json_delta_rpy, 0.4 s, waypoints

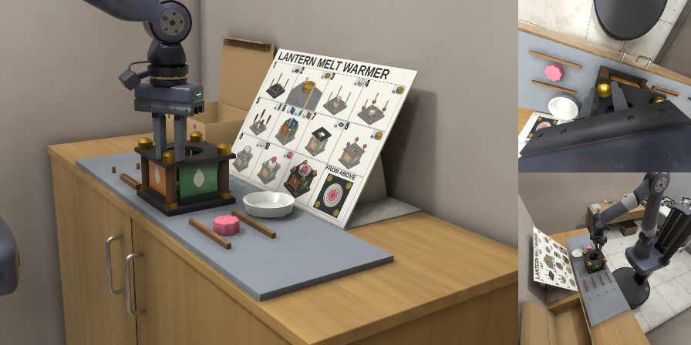R 433 -82 123, 0 0 -100, -56 83 0, 25. Base. Camera -37 -1075 414, 53 80 -29, 84 -55 1

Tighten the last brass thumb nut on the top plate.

{"arm": {"position": {"x": -1.7, "y": 1.1, "z": 0.0}, "rotation": {"roll": -0.1, "pitch": 0.0, "yaw": 0.1}, "grip": 0.36}, "base": {"forward": 0.1, "left": 0.0, "turn_left": 0.1}}
